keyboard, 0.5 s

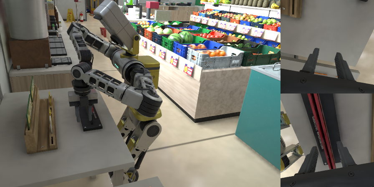R -271 530 1168, 0 100 0, -94 0 -35, 44. L -213 504 847, 0 100 0, 94 0 35, 38. Base. Camera 677, 2 41 91, 100 -5 0

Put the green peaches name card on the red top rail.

R> a91 r50 w8 x3
